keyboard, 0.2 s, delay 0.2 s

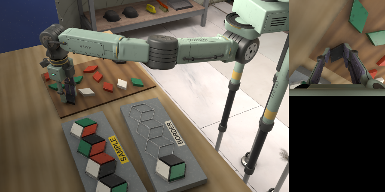R -300 678 844, 0 100 0, 38 0 92, 37. Camera 712, 0 63 78, 100 0 0

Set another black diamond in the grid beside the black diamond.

> d3 r16 s2 e4 x37
